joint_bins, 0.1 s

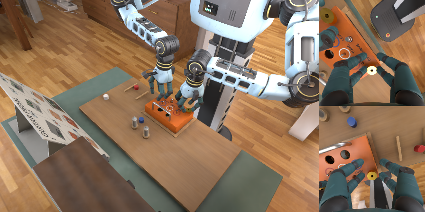R joints 66 30 -93 112 60 -85 -169, 378 -56 90, 8 -3 -100, -29 -96 0, 34, tips 19 -25 131, 19 25 131, -19 25 131, -19 -25 131. L joints 49 36 -75 116 61 -90 38, 349 73 88, -6 -8 -99, -81 59 0, 19, tips 19 18 131, 19 -18 131, -19 -18 131, -19 18 132. Torso joints 706. Base. Camera 875 367 665, -54 -46 -71, -68 73 5

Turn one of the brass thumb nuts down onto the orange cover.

128 128 128 128 128 128 128 55 128 128 128 128 128 128 128 128 128 128 128 128 128 128 128 128 128 128 128 44 128 128 128 128 128 128 128 128 128 128 128 128 128 128 128 128
